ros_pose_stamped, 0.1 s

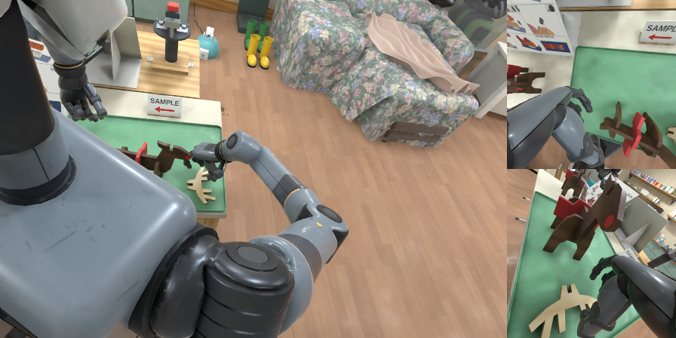R 510 72 58, 1 -1 -100, 8 100 -1, 37, tips 17 10 114, 27 83 115, 6 44 75, -13 40 67. L 370 323 206, -13 -73 -67, -1 -68 73, 26, tips 17 -17 108, 27 -76 109, 6 -43 75, -13 -40 67. Base. Camera -33 -210 872, 63 14 -77, 48 -84 24
right_pose: {position: {x: 0.5103, y: 0.0725, z: 0.0576}, orientation: {x: 0.040, y: 0.999, z: -0.003, w: 0.004}}
right_gripper: {position: 0.0372}
right_thumb: {thumb_x: 0.0167, thumb_y: 0.0096, thumb_z: 0.1141}
right_index: {index_x: 0.0271, index_y: 0.0830, index_z: 0.1155}
right_middle: {middle_x: 0.0056, middle_y: 0.0436, middle_z: 0.0749}
right_ring: {ring_x: -0.0131, ring_y: 0.0399, ring_z: 0.0670}
left_pose: {position: {x: 0.3705, y: 0.3226, z: 0.2061}, orientation: {x: 0.915, y: -0.032, z: -0.055, w: 0.400}}
left_gripper: {position: 0.0259}
left_thumb: {thumb_x: 0.0173, thumb_y: -0.0171, thumb_z: 0.1076}
left_index: {index_x: 0.0266, index_y: -0.0755, index_z: 0.1086}
left_middle: {middle_x: 0.0056, middle_y: -0.0434, middle_z: 0.0746}
left_ring: {ring_x: -0.0131, ring_y: -0.0399, ring_z: 0.0671}
base: {forward: 0.0000, left: 0.0000, turn_left: 0.000}

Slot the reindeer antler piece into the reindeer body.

right_pose: {position: {x: 0.5109, y: 0.0726, z: 0.0530}, orientation: {x: 0.040, y: 0.999, z: -0.003, w: 0.005}}
right_gripper: {position: 0.0350}
right_thumb: {thumb_x: 0.0172, thumb_y: 0.0120, thumb_z: 0.1111}
right_index: {index_x: 0.0269, index_y: 0.0805, index_z: 0.1125}
right_middle: {middle_x: 0.0056, middle_y: 0.0429, middle_z: 0.0746}
right_ring: {ring_x: -0.0128, ring_y: 0.0396, ring_z: 0.0664}
left_pose: {position: {x: 0.3705, y: 0.3228, z: 0.2059}, orientation: {x: 0.914, y: -0.032, z: -0.055, w: 0.400}}
left_thumb: {thumb_x: 0.0171, thumb_y: -0.0176, thumb_z: 0.1081}
left_index: {index_x: 0.0267, index_y: -0.0750, index_z: 0.1089}
left_middle: {middle_x: 0.0056, middle_y: -0.0435, middle_z: 0.0746}
left_ring: {ring_x: -0.0128, ring_y: -0.0393, ring_z: 0.0663}
